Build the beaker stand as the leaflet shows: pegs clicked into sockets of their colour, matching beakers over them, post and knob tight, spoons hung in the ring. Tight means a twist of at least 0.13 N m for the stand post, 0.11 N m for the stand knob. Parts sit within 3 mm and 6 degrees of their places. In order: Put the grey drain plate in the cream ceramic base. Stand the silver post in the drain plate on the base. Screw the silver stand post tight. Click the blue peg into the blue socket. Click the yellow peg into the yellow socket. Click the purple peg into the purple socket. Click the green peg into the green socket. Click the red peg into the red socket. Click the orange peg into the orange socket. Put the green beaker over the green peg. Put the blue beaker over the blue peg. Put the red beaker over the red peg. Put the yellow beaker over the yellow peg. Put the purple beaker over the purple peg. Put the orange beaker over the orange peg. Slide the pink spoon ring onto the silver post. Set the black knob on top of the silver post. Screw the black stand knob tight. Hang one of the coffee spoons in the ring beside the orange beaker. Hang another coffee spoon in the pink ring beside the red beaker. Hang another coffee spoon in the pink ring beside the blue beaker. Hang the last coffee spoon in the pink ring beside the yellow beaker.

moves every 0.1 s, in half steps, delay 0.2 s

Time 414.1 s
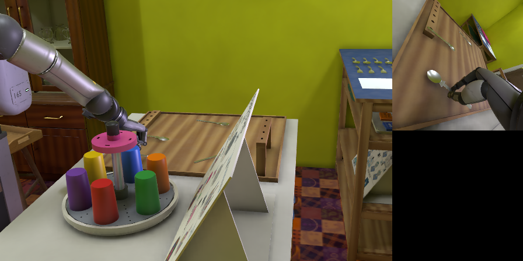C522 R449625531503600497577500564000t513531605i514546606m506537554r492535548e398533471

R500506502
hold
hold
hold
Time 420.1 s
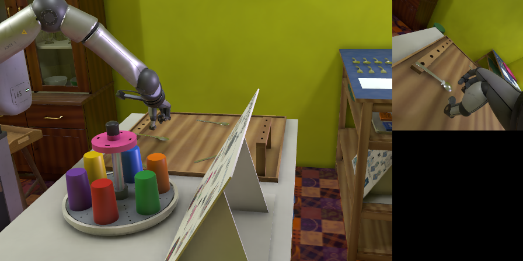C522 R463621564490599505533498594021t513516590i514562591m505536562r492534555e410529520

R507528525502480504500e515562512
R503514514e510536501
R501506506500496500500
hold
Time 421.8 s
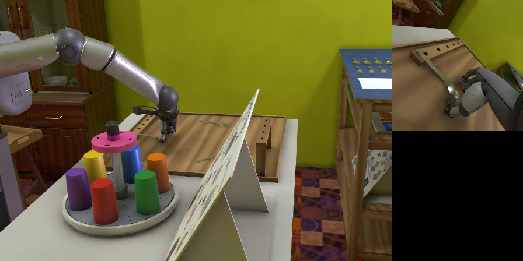C522 R466633571484599505513497599021t513516590i514563591m505536562r492534556e416548525

R498498500
Ri500500501
hold
hold
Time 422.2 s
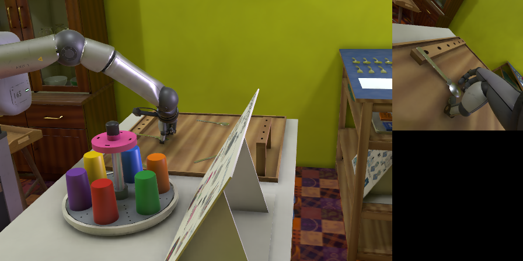C522 R466634571484599505514497599021t513516590i514563591m505536562r492534556e416549525

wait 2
Rt500502501i500497500
Rt501505500i501495500
Ri501495500
R500500502i501495500
Ri500495500
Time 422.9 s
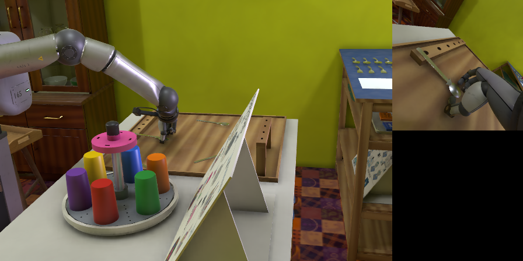C522 R466634571484599505514497599019t513517591i514561592m505536562r492534556e416549525

Rt500502500i500495500
Rt500502500i500495500
Rt500503500i500495500
Rt500500499i500498499
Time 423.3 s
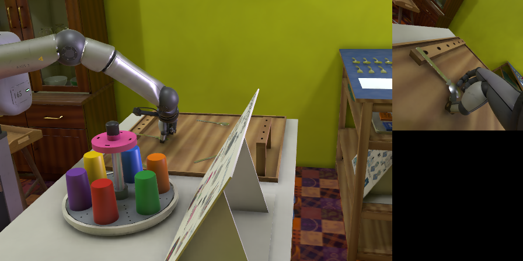C522 R466634571484599505514497599012t514521590i514555592m505536562r492534556e416549525

Rt500501499i500498498m500500498r500500498
Rm500500497
Rt500503500i500497499r500500497
Rm500500497
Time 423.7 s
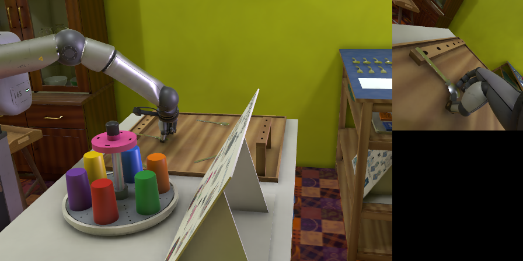C522 R466634571484599505514497599011t514522590i515553592m505536562r492534555e416549525

Rr500500498
Rr500501498
Rm500500499
hold
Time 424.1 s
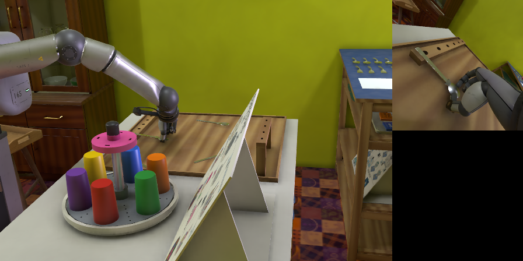C522 R466633571484599505514497599009t514523590i515553592m505537558r492534552e416549525

R498498498
R495488494500500498500
R495472487499506494500
R493452475499512486500
R488440461498522480500
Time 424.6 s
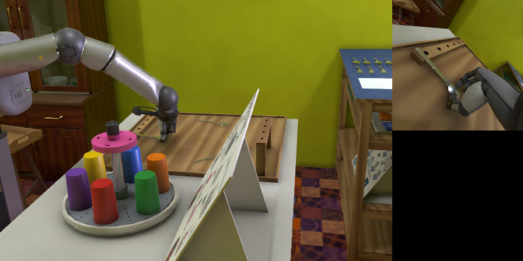C522 R465633571485599505514497599009t514523591i515553592m505537557r492535551e416548525

R484436445495528474500
R481436438491532471500
R481438434489534469500e454404428
R481440434487534469500
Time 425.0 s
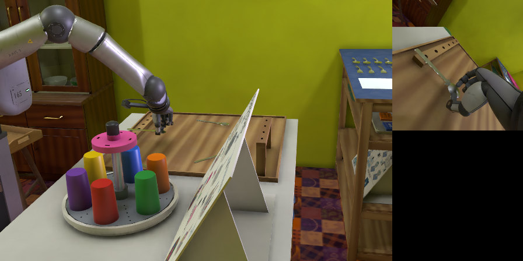C522 R464624564497600504526496597009t514523591i515553592m505537557r492535551e412534520

R481440434487536469500
R481440436485536471500
R481442436483536472500
R481442436481534472500
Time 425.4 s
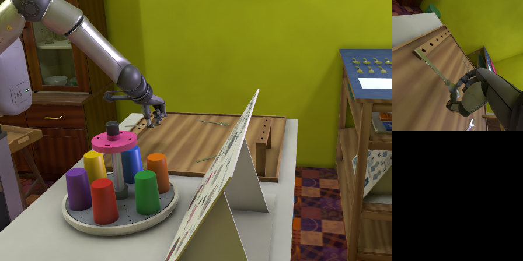C522 R462613552516599496545497589009t514523591i515553592m505537557r492535551e404519507

R483442435479534472500e450466443
R485442435477536474500e448462467
R485442437475536475500e449458489
R487442437475536476500e448456504
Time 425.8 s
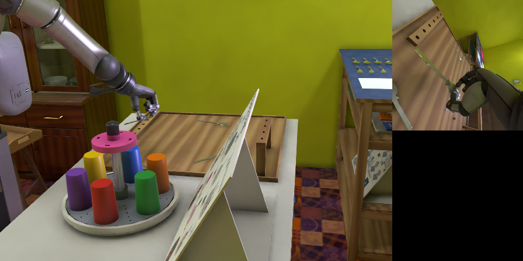C522 R459604540529594481561497579009t514523591i515553592m505537557r492535551e396513493

R487442437475536476500
R487442437474536479500
R487444437472536481500
R487442439470536481500
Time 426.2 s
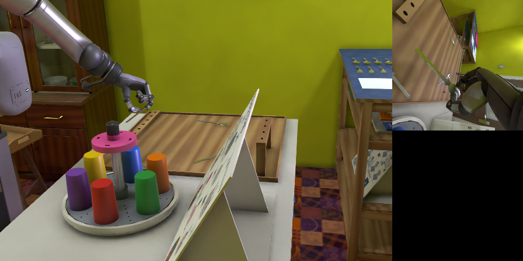C522 R457594529535585461576498565009t514523591i515553592m505537557r492535551e387505492

R487442439470536483500
R489444439470536483500e467478528
R489444437468536485500e480490504
R489444437468536487500e489496493
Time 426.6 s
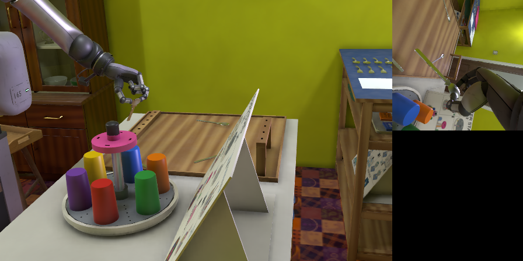C522 R455584518533573441588499548009t514523591i515553592m505537557r492535551e379499499

R491444437467536489500e495498490
R491444437467536491500e497500494
R491444437465536492500e497498508
R491444437465536494500e496494521
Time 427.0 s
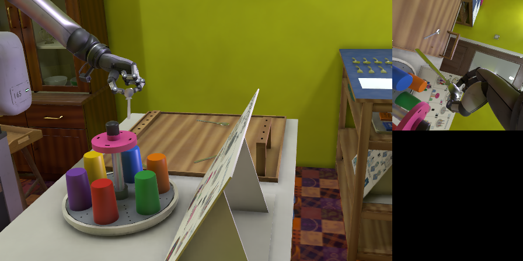C522 R453574506524558423596499529009t514523591i515553592m505537557r492535551e376497499

R491444437465534496500
R491444437466534498500
R491448437466534500500
R494458440466536500500
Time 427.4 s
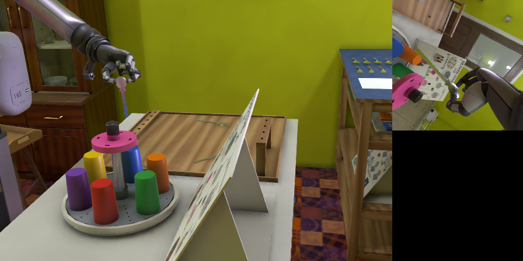C522 R451564495508541409600500509009t514523591i515553592m505537557r492535551e376497501

R497480452468534501500
R498500466470530503500
R500516482476524503500
R499520494484516502500
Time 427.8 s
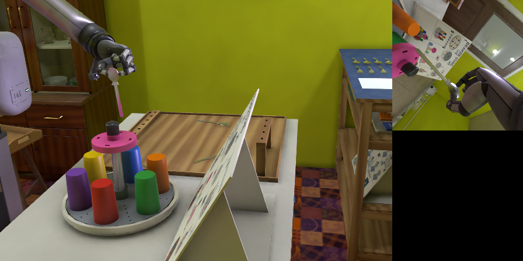C522 R450558485489523403599500489009t514523591i515553592m505537557r492535551e377497507

R500516500
R498508502496504500500
R498502500
hold
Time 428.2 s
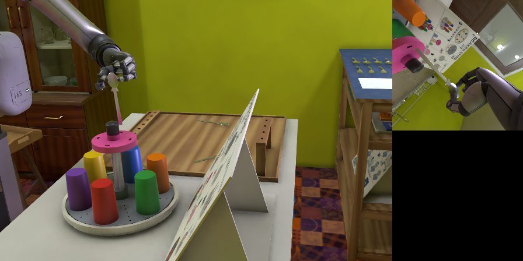C522 R449561483480514403598500480009t514523591i515553592m505537557r492535551e384500512

hold
R500504502494498501500
R502510504488498503500
R503514506482496504500e522514516
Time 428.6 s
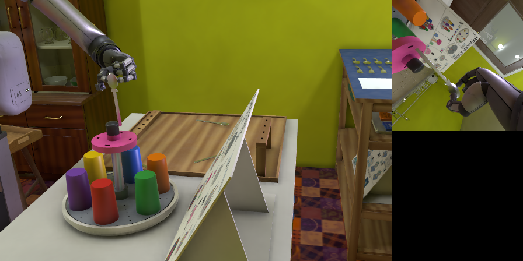C522 R449561483480514403598500479009t514523591i515553592m505537557r492535551e384500513

R503514506482496504500
R500512504
hold
R498502500498500500500
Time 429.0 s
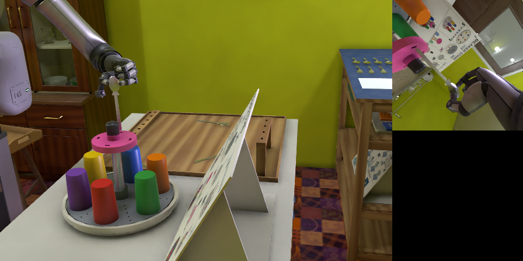C522 R450563483481504402598500481009t514523591i515553592m505537557r492535551e387502515

hold
hold
hold
hold
hold
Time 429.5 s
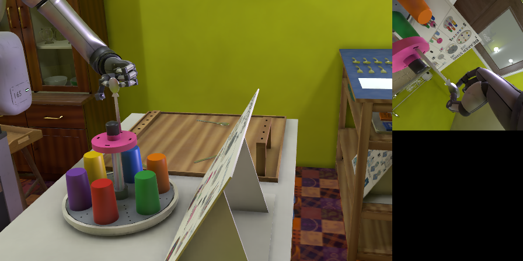C522 R450563483482503402598500482009t514523591i515553592m505537557r492535551e388503516

R500500502
R500502502
R500504502
hold
R498504502
hold
R498502502
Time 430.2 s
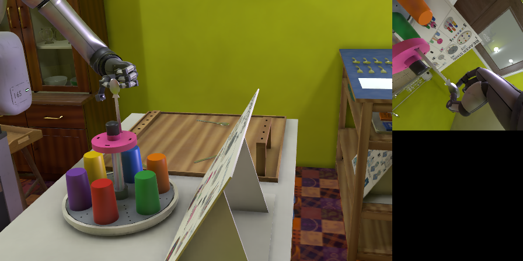C522 R450564483482503402598500482009t514523591i515553592m505537557r492535551e389503516

hold
R500500500
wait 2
R498508502
R498520502500498500500
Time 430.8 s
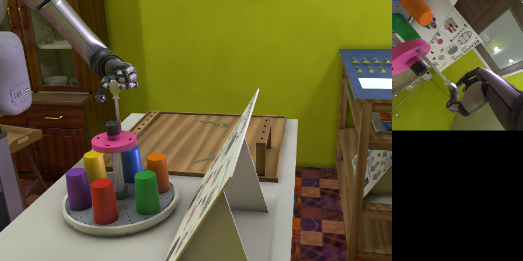C522 R450565483482503402598500482009t514523591i515553592m505537557r492535551e389504516

R498540502500496500500
R498558502500494500500e532528503
R498570502500494500500e545538485
R496574502500494500500e548544479
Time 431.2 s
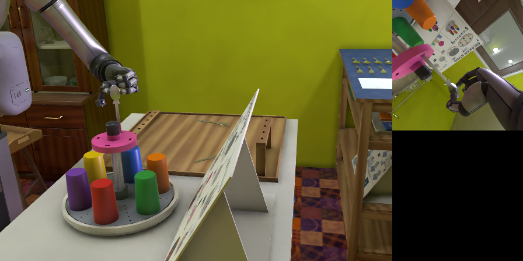C522 R450569483483503402599500483009t514523591i515553592m505537557r492535551e391505517

R498568502500494500500e544542483
R498556502
R498538502
R498522502
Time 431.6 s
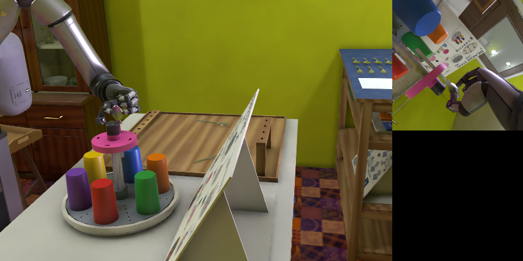C522 R450581483486503401599500486009t514523591i515553592m505537557r492535551e398512515

R498510500
R498504500
hold
hold
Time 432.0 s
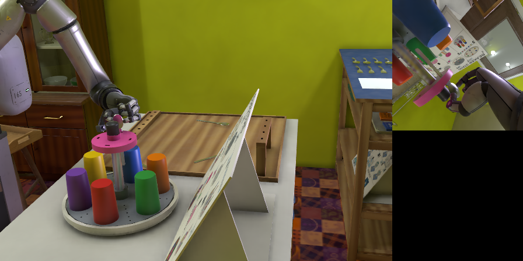C522 R450585484487503401599500487009t514523591i515553592m505537557r492535551e401515515

Rt501501499i500498499
Ri500499500
Rt500499500i500501500
Rt500497500i500502500
Rt500496500i500504499
Rt499495500i499505500
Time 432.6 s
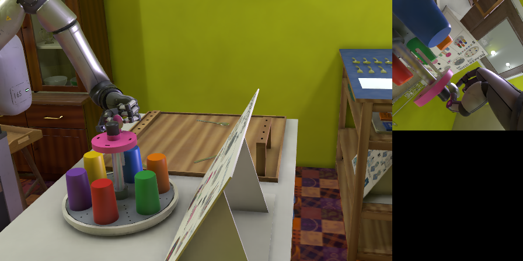C522 R449585484487503401599500487009t514523590i515553592m505537557r492535551e401515515

Rt499493500i499509500m500500502r500499502
Rm500500503r500499503
Rm500500504r500499504
Rt500499500
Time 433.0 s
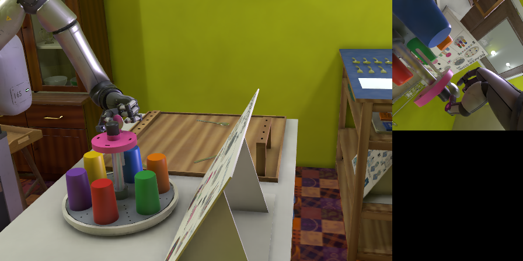C522 R449585484487503401599500487017t513518590i514559592m505536558r492535551e401515515

Rm500500502
hold
hold
R501488512
R503476524
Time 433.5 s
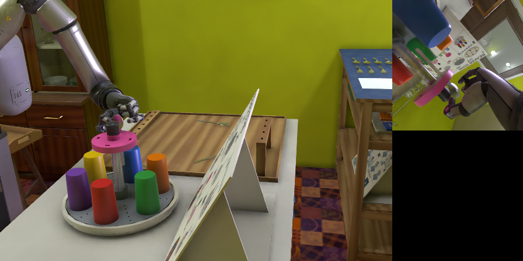C522 R449585484487503401599500487023t513514590i514564592m505536562r492534555e401515515

R504458542
R504444556
R504446554
R503456544
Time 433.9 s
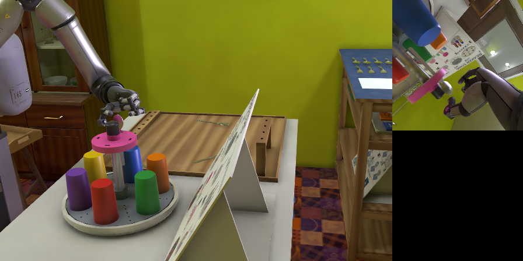C522 R450581488487503401599500487023t513514590i514564592m505536562r492534555e400513516

R503472526
hold
hold
R498498502
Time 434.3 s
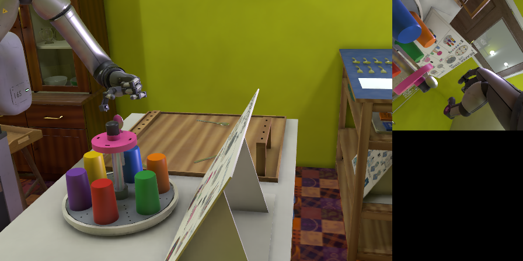C522 R451574494487503401599500487023t513514590i514564592m505536562r492534555e396510519

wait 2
Rt500500501i500501501m500500501
Rt501496507i500506508m500501510
Rt502488513i502516513m499508528
Rt501480512i503519511m499532540
Rt501479507i505518505m500551533
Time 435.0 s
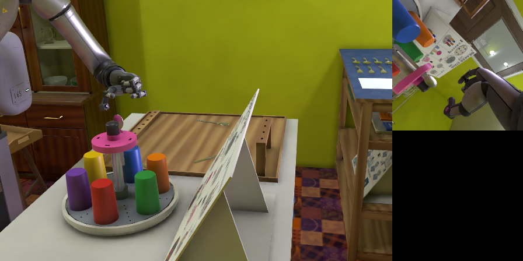C522 R451574495487503401599500487024t513514592i513566594m505536564r492534555e396510519

Rt498486501i505510500m501543517
Rt498493499m501528503
hold
hold
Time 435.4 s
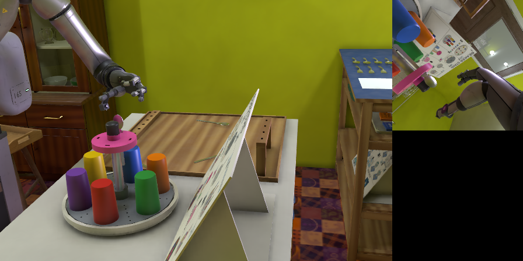C522 R451574495487503401599500487079t514491604i518588604m505579606r492534555e396510519

B501504500
B504515500
B508529500
B511542499
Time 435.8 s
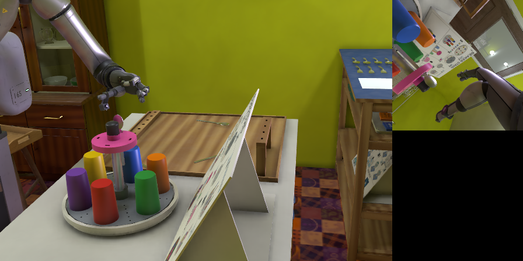C522 R451574495487503401599500487080t513489603i520589604m505589605r492534555e396510520

B513551499
B514555499
B514552500
B512543500
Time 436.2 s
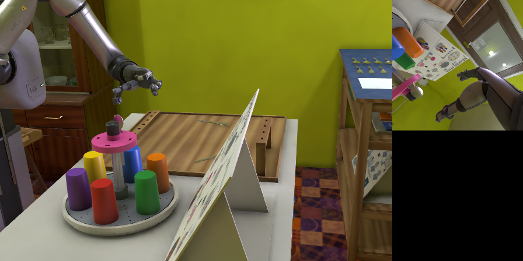C522 R459574510487503401599500487080t513489603i520589604m505589605r492534555e404510535

B509531500
B504516499
hold
hold
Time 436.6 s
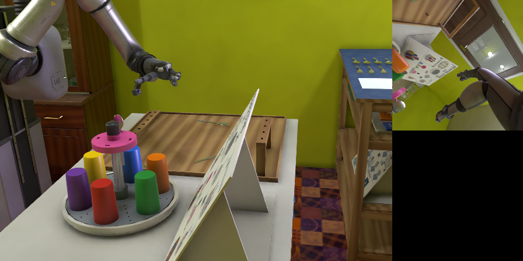C522 R469574529486502401599501486080t513489603i520589604m505589605r492534555e413510553

hold
hold
R503500506
hold
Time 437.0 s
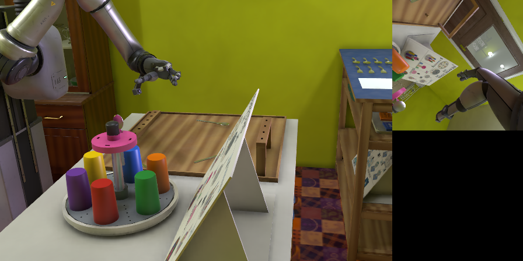C522 R468574528486503401599500486080t513489603i520589604m505589605r492534555e413510553

hold
Rt500501501i500498501
R498498498504504500500t500509501i500488501m500491500
R497498494508508499500t500512501i500486501m500489500
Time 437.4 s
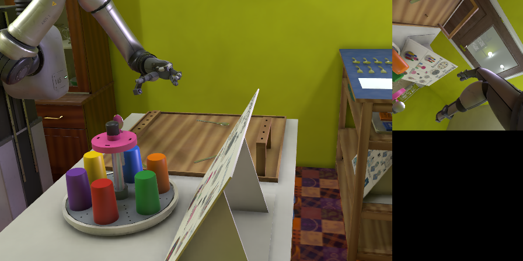C522 R469574528486503401599500486080t513489603i520589604m505589605r492534555e414510553

R495496487516516496500t500512501i500488500m500489500
R494496479522524496500i500490500m500488500
R491494473525530493500i500488500m500488500
R491494469529534493500t500503498i500488500m500488500
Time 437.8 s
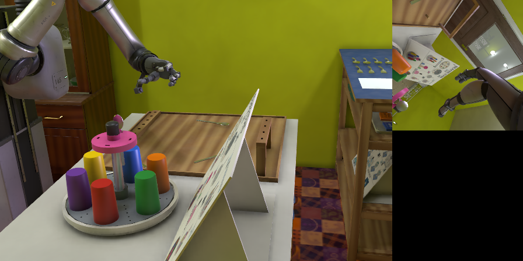C522 R468574528482507402598500482066t513499605i519576605m505579605r492534555e413509552

R490494467529536491500t500507499i500489500m500488500
R490494467529536489500t500510500i500488500m500488500
R488496465529536487500t500511500i500490500m500487500e497500452
R488496465529536485500t500512500i500494500m500494500e495500450
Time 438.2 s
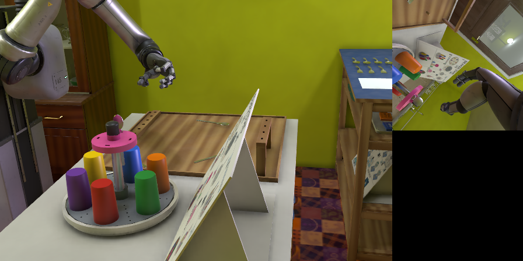C522 R466574523465523409593500464046t513506605i519563605m505565606r492534555e413508546

R488494465528536483500t500511500i500496500m500495500e493500450
R488494465526536481500t500511500e491498455
R488494467524536479500t500502499i500497499m500496499
R486494467524536479500t500502500i500500499m500499500
